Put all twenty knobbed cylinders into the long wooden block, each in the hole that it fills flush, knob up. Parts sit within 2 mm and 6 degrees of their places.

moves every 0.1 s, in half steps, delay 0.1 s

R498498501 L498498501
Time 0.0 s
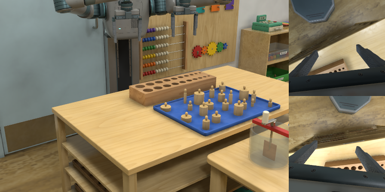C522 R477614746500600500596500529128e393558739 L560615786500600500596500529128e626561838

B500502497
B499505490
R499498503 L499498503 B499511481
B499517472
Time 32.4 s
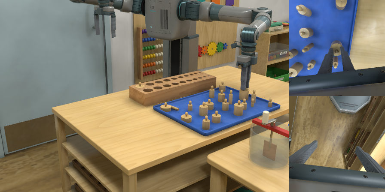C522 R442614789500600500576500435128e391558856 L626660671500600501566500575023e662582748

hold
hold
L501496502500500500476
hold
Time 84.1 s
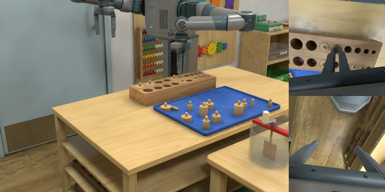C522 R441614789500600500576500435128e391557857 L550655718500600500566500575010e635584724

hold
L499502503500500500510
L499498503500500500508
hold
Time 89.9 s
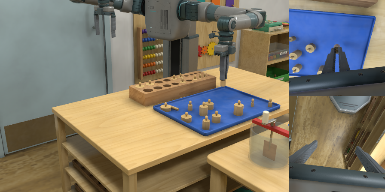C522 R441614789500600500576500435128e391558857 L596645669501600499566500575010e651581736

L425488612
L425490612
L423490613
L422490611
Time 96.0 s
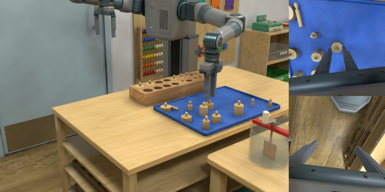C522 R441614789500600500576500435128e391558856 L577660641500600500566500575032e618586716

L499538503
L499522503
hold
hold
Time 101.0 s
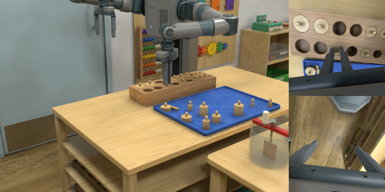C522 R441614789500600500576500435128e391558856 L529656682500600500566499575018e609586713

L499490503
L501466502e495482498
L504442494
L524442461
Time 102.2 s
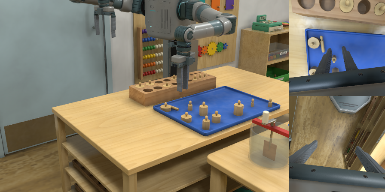C522 R441614789500600500576500435128e391557856 L547654649500600501566499575033e606584712

L540532431
L524518461
hold
hold
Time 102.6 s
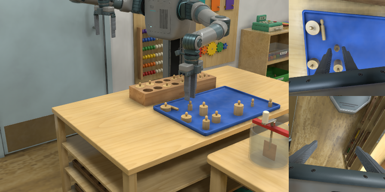C522 R441614789500600500576500435128e391557856 L554659637500600501566500575033e598587710

L501498502
hold
L499502503500500500490
L499518503
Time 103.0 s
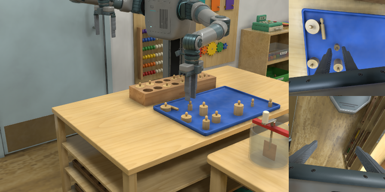C522 R441614789500600500576500435128e391557856 L554660637500600500566500575033e598587710

L501536502
L501536502
L501522502
L499506503
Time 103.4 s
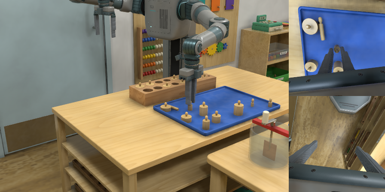C522 R441614789500600500576500435128e391558856 L554665637500600501566500575023e597589710

L500500504
hold
L500498504500500500476
hold
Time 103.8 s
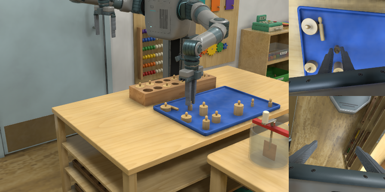C522 R441614789500600500576500435128e391557856 L554666637500600501566500575021e597590710

hold
hold
L501480502
L501452502
L501426515
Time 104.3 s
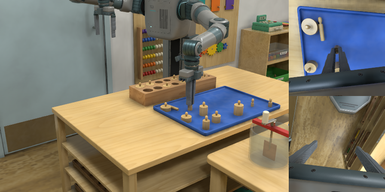C522 R441614789500600500576500435128e391557856 L554665637500600501566500575010e597589710

L504414539
L510424571
L514442599500500500500e597472525
L518460621
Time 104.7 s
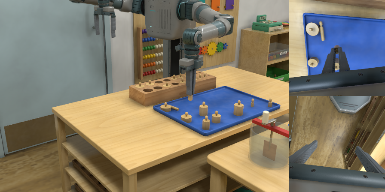C522 R441614789500600500576500435128e391557856 L555653642500600500566500575010e605584712

L518472632
L517478635
L517480635
L517482635
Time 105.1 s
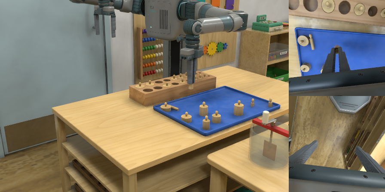C522 R442614789500600500576500435128e391558856 L558647666500600498566501575010e627581720

L518484637
L518486637
L517488635
L517488635
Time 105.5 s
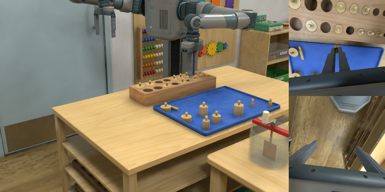C522 R441614789500600500576500435128e391558856 L561644686500600499566501575010e637581725

L517490635
L517490635
L517492635
L517494624
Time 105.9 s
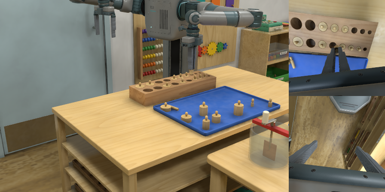C522 R441614789500600500576500435128e391558856 L563643709500600499566501575010e646581731

L514496604
L510504571
L504512539
L501516515
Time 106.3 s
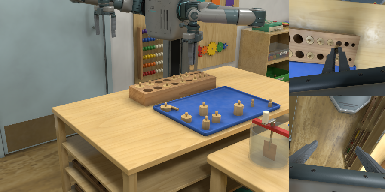C522 R442614789500600500576500435128e391558856 L566642727500600499566501575010e650581735

hold
L499502503
hold
hold
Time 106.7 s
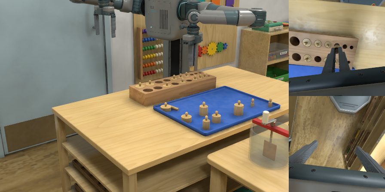C522 R441614789500600500576500435128e391558856 L566645728500600500566500575010e651581736

L499516503
L499534503
L499542503
L501534502
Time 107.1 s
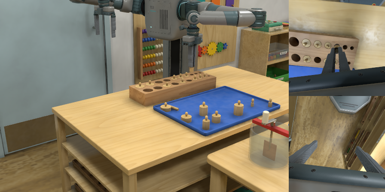C522 R441614789500600500576500435128e391558856 L566648729500600500566500575010e651582735

L499518503
hold
hold
hold
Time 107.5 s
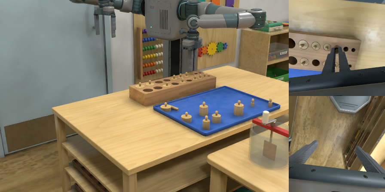C522 R442614789500600500576500435128e391558856 L566652728500600500566500575010e651582735

L499516503
L499532503
L501532502
L501518502
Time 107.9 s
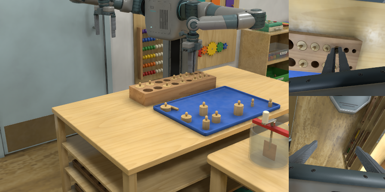C522 R441614789500600500576500435128e391558856 L566656729500600500566499575010e650583735

L499506503
L500500504500500500510
L499500503500500500508
L501494502
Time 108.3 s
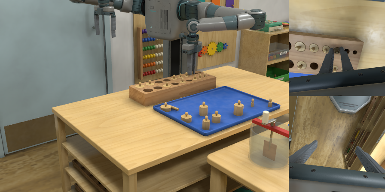C522 R441614789500600500576500435128e391558856 L566657729500600500566500575018e650583735

L501468502
L504438500
L518416485
L538416464500500500515
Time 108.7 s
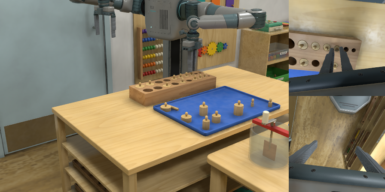C522 R441614789500600500576500435128e391558856 L566651728500600500566500575018e651582736

L563440440
L582470422
L593492411
Re499504498 L597504407e537502541
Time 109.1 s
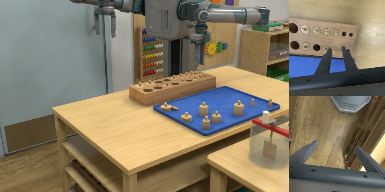C522 R442614789500600500576500435128e391558856 L579642715499600501566500575033e659580744

L597512407e530506534
L597516407
L597520407
L597522407
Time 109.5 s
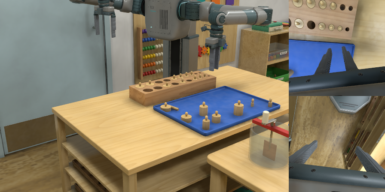C522 R441614789500600500576500435128e391558856 L596644699499600502566499575033e664580750

L595522406
L595524406
L595524406
L595526406
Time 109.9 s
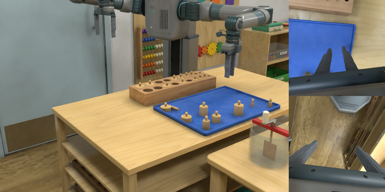C522 R441614789500600500576500435128e391558856 L611648684499600502566499575033e665580750

L596526408
L595526406
L596526408
L593526407
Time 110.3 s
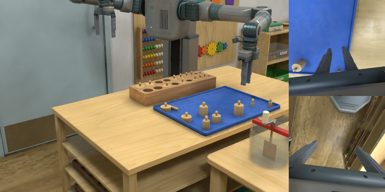C522 R442614789500600500576500435128e391558856 L630654665499600502566500575033e660581745

L594528409
L591528412
L578524423e429512437
L561520440e429510442
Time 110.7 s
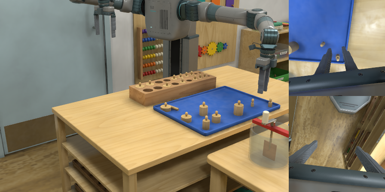C522 R442614789500600500576500435128e391558856 L646659650498600502566500575033e649583734

L537510462
L517502483
hold
hold
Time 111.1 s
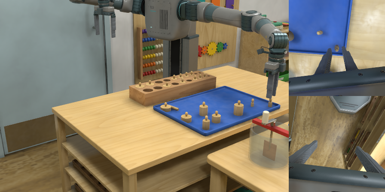C522 R441614789500600500576500435128e391558856 L651661645499600501566500575033e643584729

hold
L498518501497500499490
L498536501
L501538502
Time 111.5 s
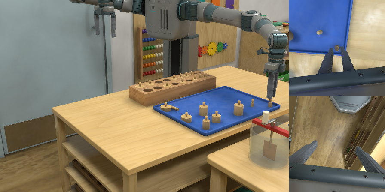C522 R441614789500600500576500435128e391558856 L651663645500600500566500575023e643585730

L501522502
L499508503
L499500503500500500500
hold
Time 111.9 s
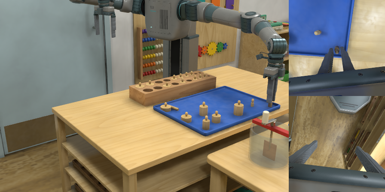C522 R441614789500600500576500435128e391558856 L651667645500600500566500575023e642586729

hold
hold
L500496504500500500476
hold
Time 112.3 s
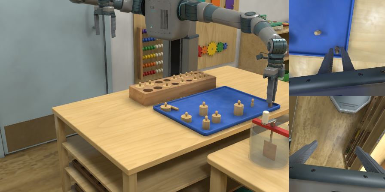C522 R441614789500600500576500435128e391558856 L651667645500600500566500575021e642586729

hold
hold
L499492503
L499466503
L496438506
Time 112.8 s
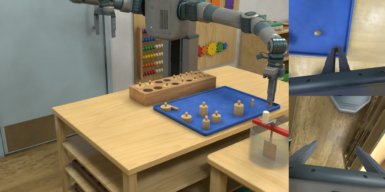C522 R441614789500600500576500435128e391558856 L651666645500600500566500575010e642585729

L483420523
L465420543
L445436568
L426454588
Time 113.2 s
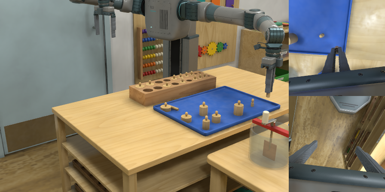C522 R441614789500600500576500435128e391558856 L647654649501600500566500575010e648582733

L415470598
L411478604
L411482604
L411484604
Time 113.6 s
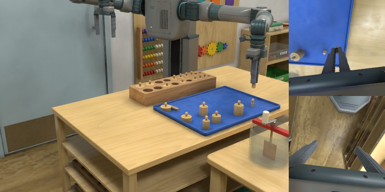C522 R441614789500600500576500435128e391558856 L631648667501600499566500575010e662580747

L411486604
L412488606
L411488604
L411488604
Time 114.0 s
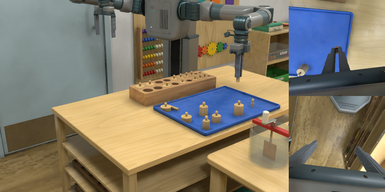C522 R441614789500600500576500435128e391558856 L615646685501600499566500575010e667579753

L409488605
L409490605
L409490605
L411492604e488506481
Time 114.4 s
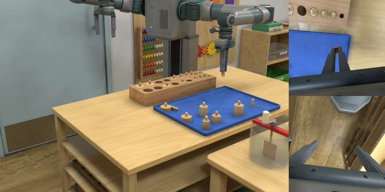C522 R441614789500600500576500435128e391558856 L600644702501600499566500575010e667579754

L411492604
L411492604
L409494605
L411496604
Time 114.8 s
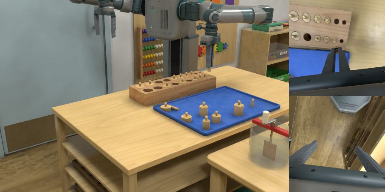C522 R442614789500600500576500435128e391558856 L585643720501600499566500575010e664579750

L425498589
L443502569
L465510543
L483516522
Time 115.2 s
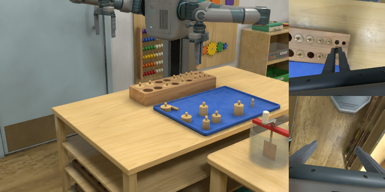C522 R441614789500600500576500435128e391558856 L574644732500600500566500575010e658580742

hold
L500506504
hold
hold
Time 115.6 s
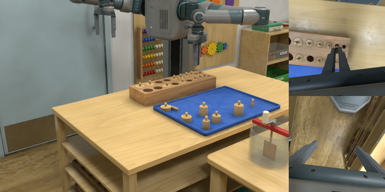C522 R442614789500600500576500435128e391558856 L573646733500600500566500575010e657580742

L499498503
L499500503
L499516503
L499534503
L499540503
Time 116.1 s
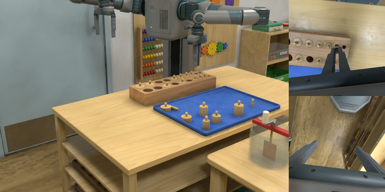C522 R441614789500600500576500435128e391558856 L573647733500600500566500575010e657580742

L501534502
L501520502
hold
hold
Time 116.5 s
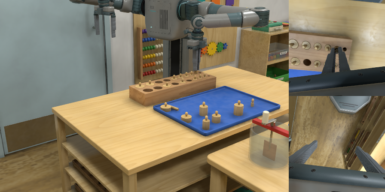C522 R442614789500600500576500435128e391558856 L573653733500600500566500575010e657581742

hold
hold
L499510503
L499522503
L499524503
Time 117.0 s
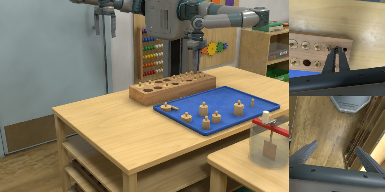C522 R442614789500600500576500435128e391558856 L573655733500600500566500575010e657581742

L499514503
hold
L499500503500500500510
L499500503500500500508
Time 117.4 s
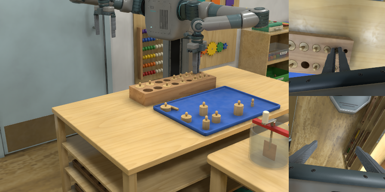C522 R442614789500600500576500435128e391558856 L573657733500600500566500575020e657581742

L501494502
L501470504
L501440502
L497410499
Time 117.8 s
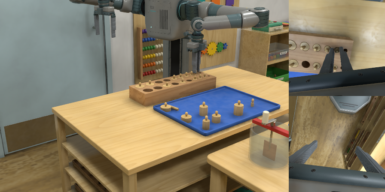C522 R441614789500600500576500435128e391558856 L573653733500600500566500575018e657581742

L491396488500500500516
L477420455
L459454421
Re499504498 L448488396e435502441
